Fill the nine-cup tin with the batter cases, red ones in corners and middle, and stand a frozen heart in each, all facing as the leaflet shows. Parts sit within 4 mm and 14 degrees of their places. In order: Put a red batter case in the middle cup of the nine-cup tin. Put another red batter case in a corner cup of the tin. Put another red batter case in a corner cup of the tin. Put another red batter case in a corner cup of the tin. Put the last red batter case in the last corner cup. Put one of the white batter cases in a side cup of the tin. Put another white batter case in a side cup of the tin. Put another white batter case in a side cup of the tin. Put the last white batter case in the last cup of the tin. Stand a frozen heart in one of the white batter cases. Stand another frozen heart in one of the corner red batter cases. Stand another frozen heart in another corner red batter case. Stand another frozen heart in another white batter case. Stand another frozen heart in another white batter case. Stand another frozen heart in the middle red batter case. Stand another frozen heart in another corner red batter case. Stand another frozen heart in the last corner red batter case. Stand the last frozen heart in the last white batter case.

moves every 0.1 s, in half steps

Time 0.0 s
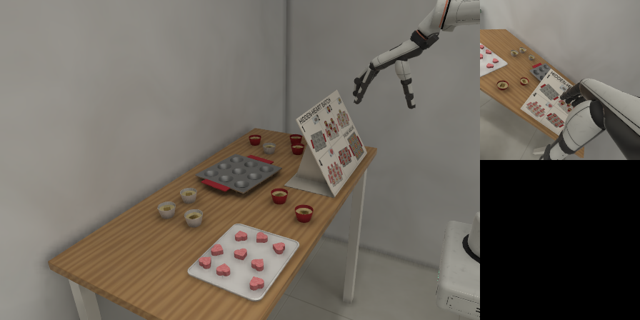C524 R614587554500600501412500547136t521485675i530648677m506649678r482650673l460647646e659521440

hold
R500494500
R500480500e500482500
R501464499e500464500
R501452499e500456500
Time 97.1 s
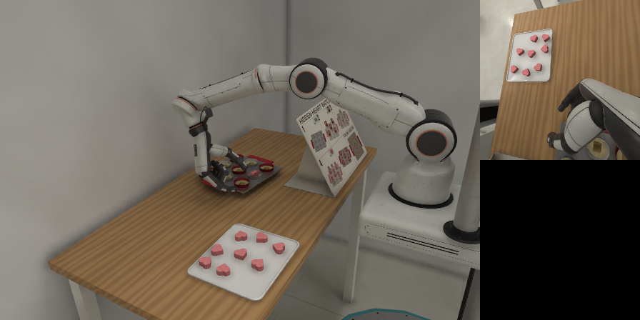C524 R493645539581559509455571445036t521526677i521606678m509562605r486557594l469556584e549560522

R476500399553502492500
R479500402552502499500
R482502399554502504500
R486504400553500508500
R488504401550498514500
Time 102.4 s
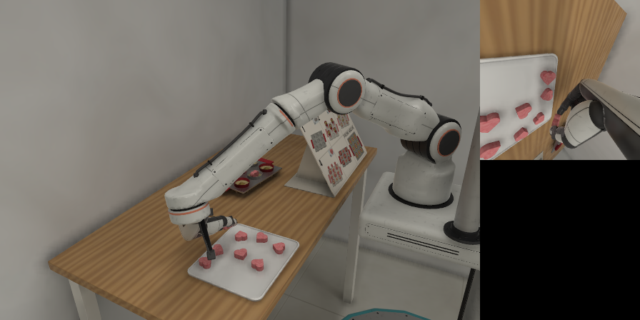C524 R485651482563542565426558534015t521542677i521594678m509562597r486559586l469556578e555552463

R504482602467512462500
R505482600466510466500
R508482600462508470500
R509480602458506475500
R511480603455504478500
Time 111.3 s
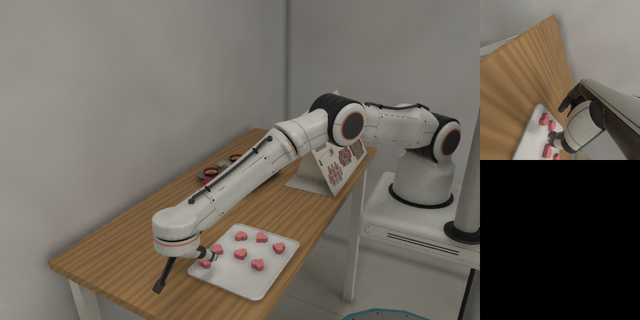C524 R471655455546574549427500568031t521530677i521603678m509562605r486557594l469556585e553567452

R503536503500502500500t500505500i500495500
R501530501t500505500i500495500
R501518501t500505500i500495500
R504510501t500505500i500495500
Rt500505500i500495500
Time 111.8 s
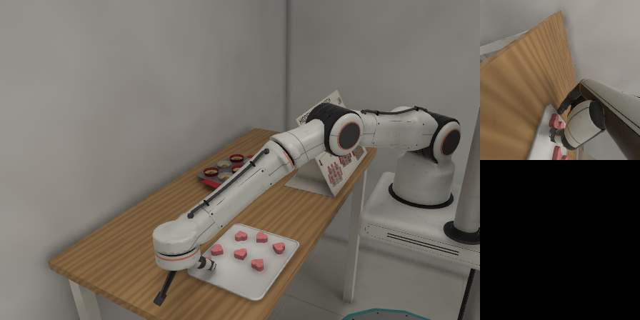C524 R471662455546574549428500569021t521537677i522597678m509561605r486557594l469556585e552572451

Rt500505500i500495500
R501498501t500501500i500499500
Rt500504499i500496499m500500499r500500499l501500498
Rm500500496r500500496l501501496
Rt500505499i500494499m500500495
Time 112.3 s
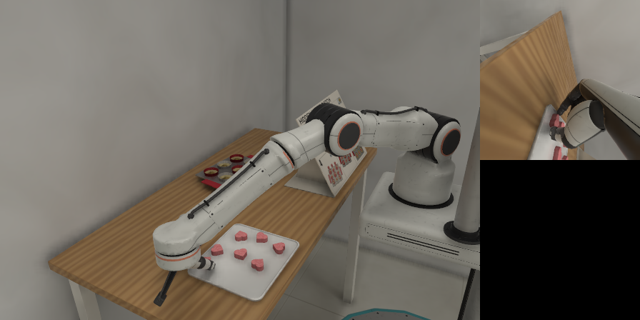C524 R471662455546574549427500569017t521540677i521594678m509562602r486557591l470556582e552572451

Rm500500495r500500496l500501497
Rm500500496r499501497l500500497
R504498501r499501497l500500498
R504498504
hold
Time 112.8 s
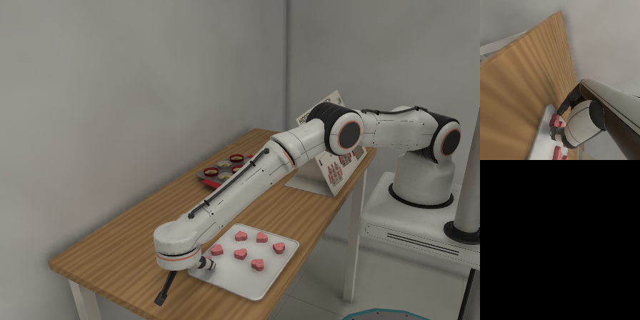C524 R471662455546574549427500569016t521540677i521593678m509562598r486558587l469557579e552572451

hold
hold
R504484498500498500500
R505472494500492500500
R509478481500478500500
R514494470500468500500
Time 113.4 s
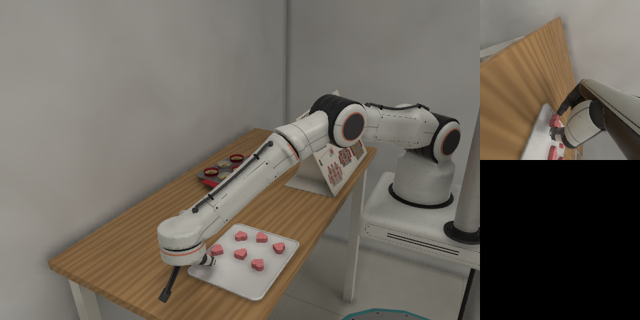C524 R472659454542574552422500563016t521540677i521593678m509562598r486558587l469557579e554566451

R516502468500472500500
R513502480499480501500
R507506493499490501500
R503508500
R501512501
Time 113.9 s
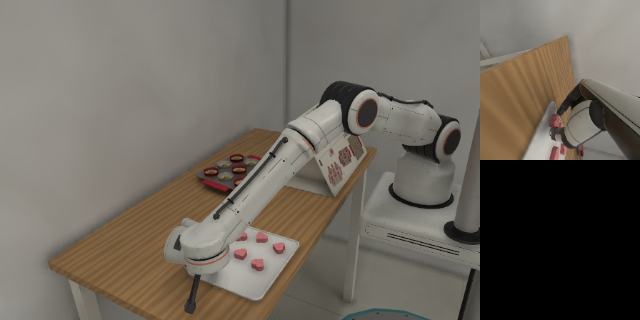C524 R473661449533574558413500550016t521540677i521593678m509562598r486558587l469557579e559560449

R501508501
hold
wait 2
R503498500t500503499i500498499
R503500500t501500500i500499500
Rt500499500i500501500
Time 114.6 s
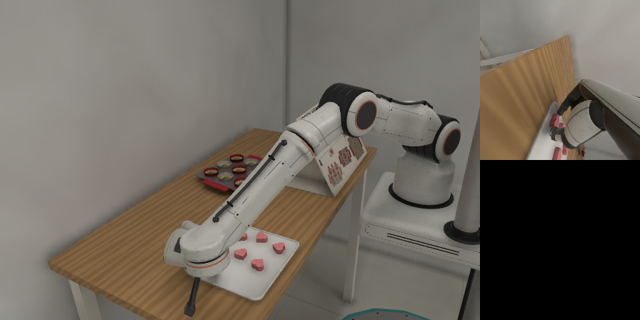C524 R473662449534574558413500550017t521539677i521594678m509562598r486558587l469557579e558560449

R501496501t500498500i500502500
R501482501t500498500i500502500
R501472501503500500500t500497500i500503500
R500474497511500494500t500495500i500504500m500500503r500500503l500500502
R497484494519500488500t500496500m500499504r500499504
